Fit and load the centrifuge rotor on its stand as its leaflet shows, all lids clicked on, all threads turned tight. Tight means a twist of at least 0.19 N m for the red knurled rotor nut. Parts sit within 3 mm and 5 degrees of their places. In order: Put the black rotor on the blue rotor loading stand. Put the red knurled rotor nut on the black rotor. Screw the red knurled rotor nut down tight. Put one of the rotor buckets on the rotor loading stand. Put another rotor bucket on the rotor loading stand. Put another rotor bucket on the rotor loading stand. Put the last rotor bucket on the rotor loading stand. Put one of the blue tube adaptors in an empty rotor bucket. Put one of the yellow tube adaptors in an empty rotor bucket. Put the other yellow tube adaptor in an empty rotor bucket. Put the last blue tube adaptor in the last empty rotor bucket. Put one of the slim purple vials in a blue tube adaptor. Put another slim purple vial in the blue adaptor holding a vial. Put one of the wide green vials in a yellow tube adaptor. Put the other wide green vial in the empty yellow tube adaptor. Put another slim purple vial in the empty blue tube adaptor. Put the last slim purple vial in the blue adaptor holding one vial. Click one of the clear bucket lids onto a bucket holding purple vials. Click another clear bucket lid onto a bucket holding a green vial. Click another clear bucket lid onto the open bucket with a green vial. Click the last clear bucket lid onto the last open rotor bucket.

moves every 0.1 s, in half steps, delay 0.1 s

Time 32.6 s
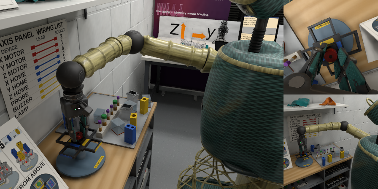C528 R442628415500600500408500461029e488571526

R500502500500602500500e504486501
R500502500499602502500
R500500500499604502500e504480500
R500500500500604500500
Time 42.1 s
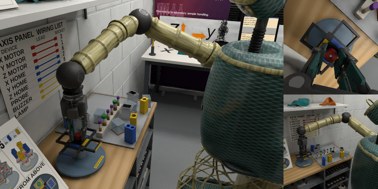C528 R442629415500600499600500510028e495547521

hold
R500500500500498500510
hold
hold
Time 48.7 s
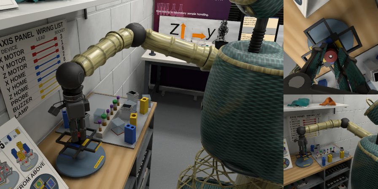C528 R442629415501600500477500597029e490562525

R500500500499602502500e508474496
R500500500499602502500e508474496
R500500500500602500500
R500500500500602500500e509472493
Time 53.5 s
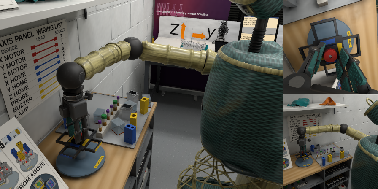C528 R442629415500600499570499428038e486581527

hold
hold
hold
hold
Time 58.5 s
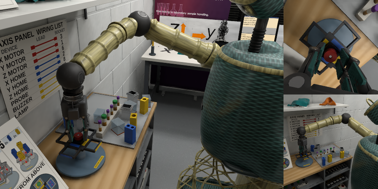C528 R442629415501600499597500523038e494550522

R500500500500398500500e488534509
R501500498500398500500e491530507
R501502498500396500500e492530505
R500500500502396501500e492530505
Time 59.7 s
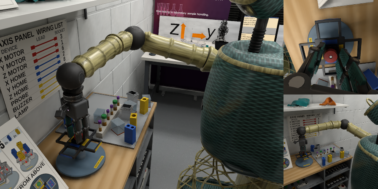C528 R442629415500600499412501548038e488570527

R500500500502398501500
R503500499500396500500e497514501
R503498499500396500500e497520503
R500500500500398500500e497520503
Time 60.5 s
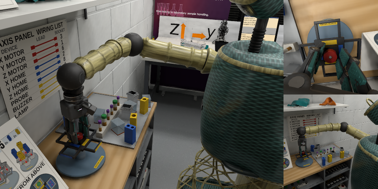C528 R442629415500600499443500418038e487577527

R502502501500404500500
R502500501500440500500e499508502
R500498500500478500485
hold
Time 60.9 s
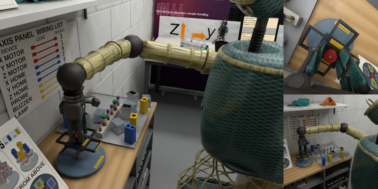C528 R442629415500600499503499400038e486579527

hold
hold
hold
R501500498500502500492
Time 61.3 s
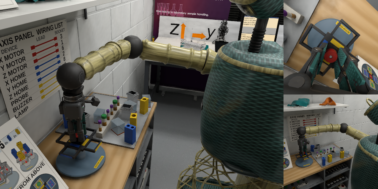C528 R442629415500600499505499400029e486579527

hold
hold
R501500498500542500500e501494498
R501500498499582502500e502488501
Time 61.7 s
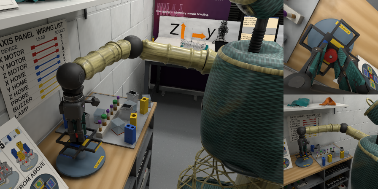C528 R442629415500600499492499400029e487579527

R501500498499598502500e502488501
R501500498500600500500e502490501
R501500498500600500500
R501500498500598500500e503486499
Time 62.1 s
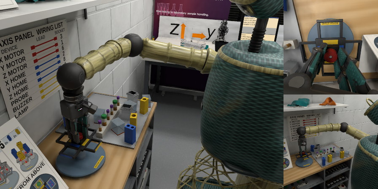C528 R442629415500600500427500432029e487575527

R501500498500598500500
R501500498500598500500e503488499
R501500498499600502500
R501500498499600502500e503486499
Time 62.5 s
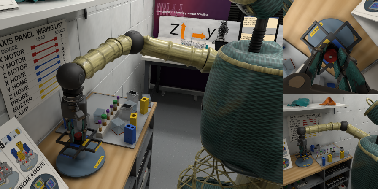C528 R442629415500600500401500490029e487573527

R501500498500598500500
R501500498500598500500e505478498
R501500498499600502500e504482500
R501498498499600502500
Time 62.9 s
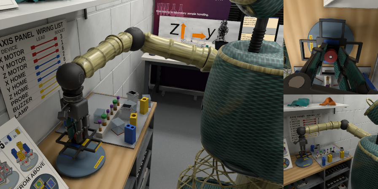C528 R442629415500600500426500568029e488568526

R501498498500598500500e505478498
R501498498500598500500e504484500
R500498500500598500500
R500498500500596500500e506478496
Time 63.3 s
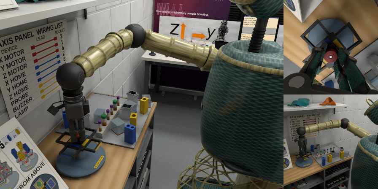C528 R442629415501600500492500600029e490563525

R501498498499576502500
R500498500500556500500
R500498500500548500500e503488497
R500498500500546500500
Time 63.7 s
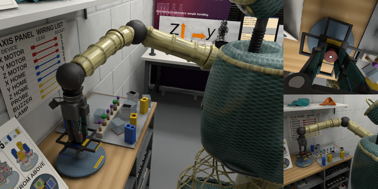C528 R442629415500600500537500593029e491560525

R500498500500548500500
R500498500499546502500e503488499
R500498500500526500500
R500498500500510500500
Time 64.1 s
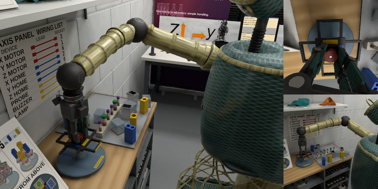C528 R442629415500600499561500579029e491558525

R500498500500504500504
hold
hold
hold
hold
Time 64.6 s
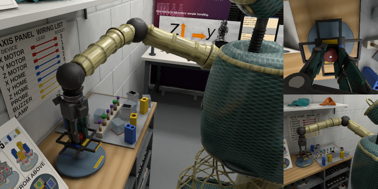C528 R442629415500600499562500579028e491558525

R500498500500502500510
hold
hold
hold
hold
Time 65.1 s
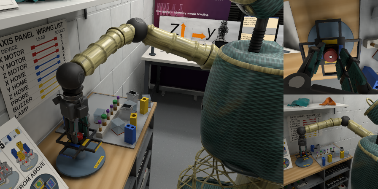C528 R442629415500600499562500578039e491558525

hold
R503484499
R501468503
R498456516e508480514
R493458536500496500529e508486531
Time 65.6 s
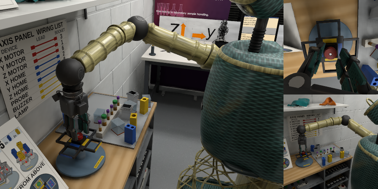C528 R442623416500600500562500578039e492554526

R487484564500494500500e508496554
R485510588500492500500e508508576
R482526600500490500500e508516582
R482530600501490498500e510520583
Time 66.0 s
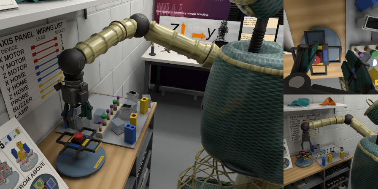C528 R439624434500600499557501582068e494555541

R483532598501490498500e512522579
R481530598500490500500e515520576
R482528596500492500500e518520573
R484526590500492500500e517518564
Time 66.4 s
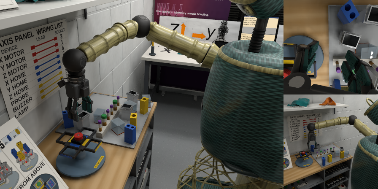C528 R435630455500600499551501586068e498560558

R488520566502494501500e514514548
R493512542502496501500
R498506518
hold
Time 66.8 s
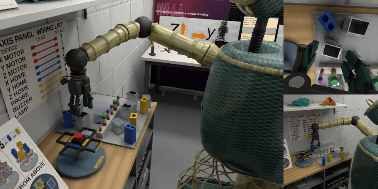C528 R433634466500600499548501588068e500562565

R500500500
hold
hold
R501508498
R499518497
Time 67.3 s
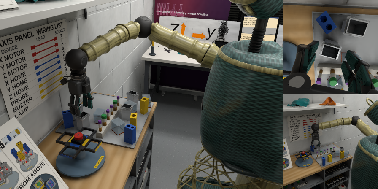C528 R433634466500600499549501587068e500562565

R498526499
R500530500
R502526501e495520502
R500520500e494520500
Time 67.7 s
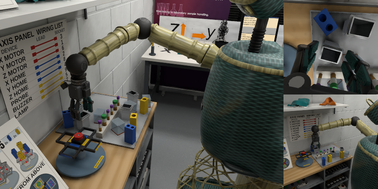C528 R433640466500600500549500587068e499564565

R500510500e498506499
hold
hold
R500500500500500500481
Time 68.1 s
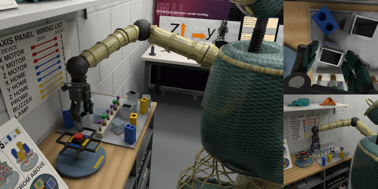C528 R433641466500600500549500587068e499566565

hold
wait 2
R500498500
hold
R500498500500500500490
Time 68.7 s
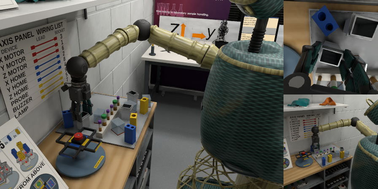C528 R433642466500600499549500587056e499566565

hold
hold
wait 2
R501484498
R501466498
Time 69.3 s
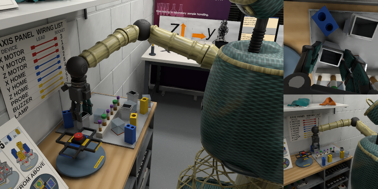C528 R433641466500600499549500587055e499565565

R500448487500498500500e502478490
R498438471501496498500e496478475
R495438445501494498500e488474451
R492440423500490500500e484472432
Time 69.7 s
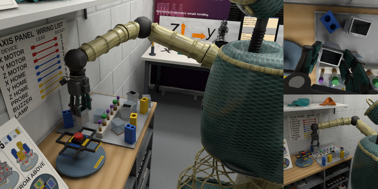C528 R432630461501600499547500588055e498560560

R493446410501488503500e482476421
R492452405499488502500e482484417
R491458403500488500500e483488413
R490462400500488500500e483490406
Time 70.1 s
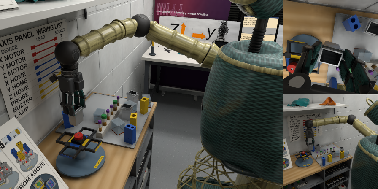C528 R431619442501600500539500592055e494556541

R490468400499490502500e487492408
R493478410499490502500e489498413
R495498438499492502500
R497514467
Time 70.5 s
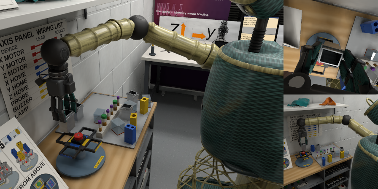C528 R429613422501600500531500595055e492555523

R500514489
R501504498
R500498500500498500500
hold
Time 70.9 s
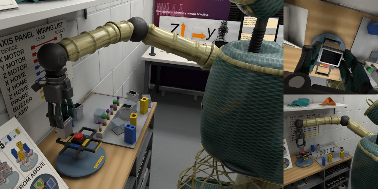C528 R429615419500600500530500595055e491556522

R499498502500500500500
R501500503
R501506503
R500512500
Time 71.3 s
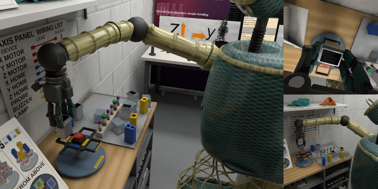C528 R428615419500600500530500595055e491556522

R500516500
R500516500e497512503
R502518501e496514505
R500526500e497514503
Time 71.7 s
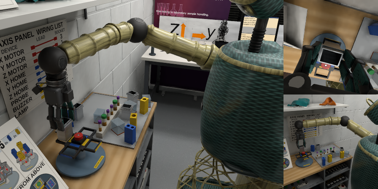C528 R428618419500600500530500595055e491558522

R500532500e495518502
R500534500
R500540500
R502546501
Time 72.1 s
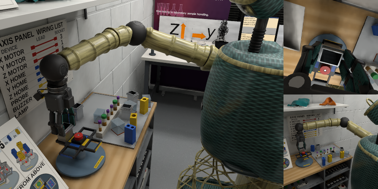C528 R428625419500600500530500595055e490561523

R501536498e495520502
R500520500
R502506501
R502500501
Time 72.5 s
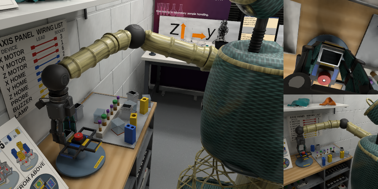C528 R428633419500600500530500595055e489565523

hold
hold
R500500500500500500510
R500500500500502500506
hold
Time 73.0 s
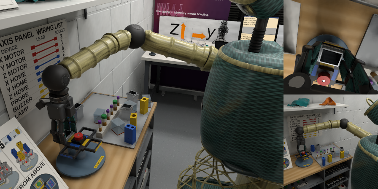C528 R428633419500600500530500595056e489565523

hold
hold
hold
R500484500
R502466501
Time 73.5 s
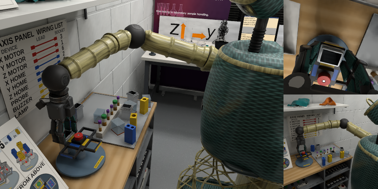C528 R428633420500600500531500595062e489564523

R509452510e508476514
R521452525500498500486e510476531
R537470550e513478562
R555492569500498500500e517482587
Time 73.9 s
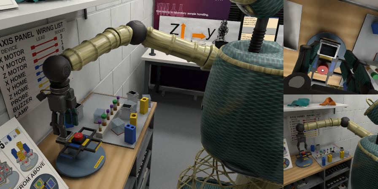C528 R431624423500600500530500595054e491559531

R564508581e521488599
R566514582501498498500e525494601
R568516582e528496598
R568514582501498498500e531496595
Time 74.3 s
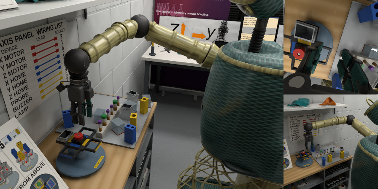C528 R445625440499600500529501596048e497556552

R568514582e535498592
R566514582501498498500e537500590
R565514584501496498500e542502590
R565514584e545504587
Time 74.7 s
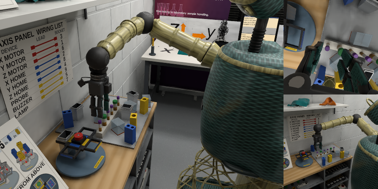C528 R460628458499600499527501596048e505556572

R568516582501498496500e547506586
R566516582e551506583
R565514579501498498500e555506582
R560512575e554508573
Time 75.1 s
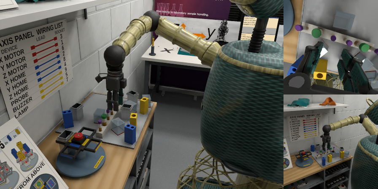C528 R474631476499600500526501597048e517557591

R545510557501498498500e543508556
R529508536e527508536
R515504516e512504515
Re502498501
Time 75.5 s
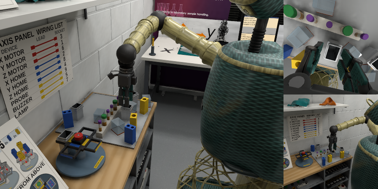C528 R483633487499600499525501597048e524559600

hold
hold
hold
R500514500
